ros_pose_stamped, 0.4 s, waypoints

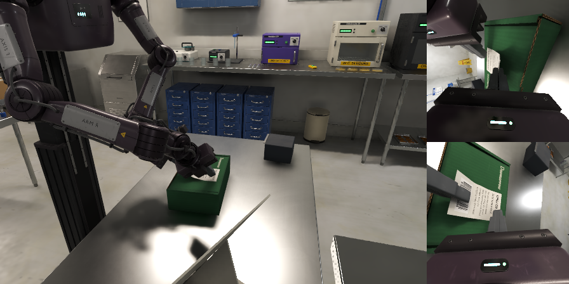R 537 -69 104, 26 64 -73, 81 27 52, 0. L 459 -52 99, 82 10 -57, -57 -6 -82, 0. Base. Camera 763 -754 544, -27 86 -42, 96 30 -1
right_pose: {position: {x: 0.5372, y: -0.0690, z: 0.1036}, orientation: {x: -0.481, y: -0.795, z: -0.364, w: 0.060}}
right_gripper: {position: 0.0000}
left_pose: {position: {x: 0.4587, y: -0.0517, z: 0.0995}, orientation: {x: -0.662, y: 0.589, z: -0.305, w: 0.350}}
left_gripper: {position: 0.0002}
base: {forward: 0.0000, left: 0.0000, turn_left: 0.000}

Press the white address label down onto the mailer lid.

right_pose: {position: {x: 0.5371, y: -0.0683, z: 0.0918}, orientation: {x: -0.483, y: -0.794, z: -0.364, w: 0.059}}
left_pose: {position: {x: 0.4581, y: -0.0523, z: 0.0981}, orientation: {x: -0.662, y: 0.589, z: -0.304, w: 0.350}}
left_gripper: {position: 0.0132}
base: {forward: 0.0001, left: -0.0001, turn_left: 0.000}
